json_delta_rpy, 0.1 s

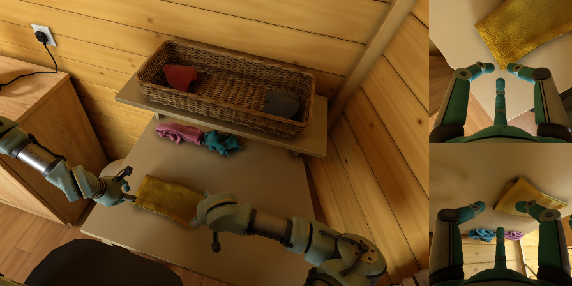R 433 -113 105, 33 22 -92, 7 97 25, 60, tips 0 -38 147, 33 19 147, -33 19 147. L 419 171 66, 39 -19 -90, -12 -98 15, 26, tips 0 22 146, 18 -11 147, -18 -11 147. Base. Camera 118 -174 874, 60 13 -79, 29 -95 7

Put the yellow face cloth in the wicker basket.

{"right": {"position": {"x": -0.9, "y": -3.0, "z": 2.4}, "rotation": {"roll": -0.3, "pitch": 0.4, "yaw": -1.2}}, "left": {"position": {"x": -0.4, "y": 3.6, "z": 4.7}, "rotation": {"roll": -0.2, "pitch": 0.8, "yaw": 2.4}, "grip": 0.20}}
